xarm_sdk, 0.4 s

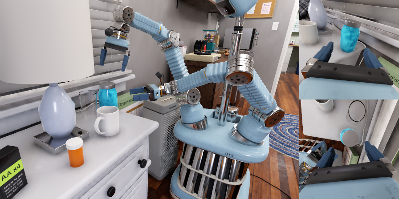R 450 -441 880, 22 -13 -97, 38 -90 21, 93. L 384 -371 737, 72 -69 -11, -69 -72 0, 94. Camera 1058 130 1014, -80 -49 -34, -53 85 2
right.set_servo_cartesian([449.9, -440.5, 879.8, 167.6, -8.5, 24.7])
right.set_gripper_position(841)
left.set_servo_cartesian([384.5, -371.2, 736.7, -179.5, -83.9, -44.3])
left.set_gripper_position(850)

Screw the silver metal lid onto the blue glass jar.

right.set_servo_cartesian([449.4, -441.1, 879.1, 167.6, -8.7, 24.7])
left.set_servo_cartesian([383.5, -369.7, 736.5, -179.5, -83.8, -44.3])
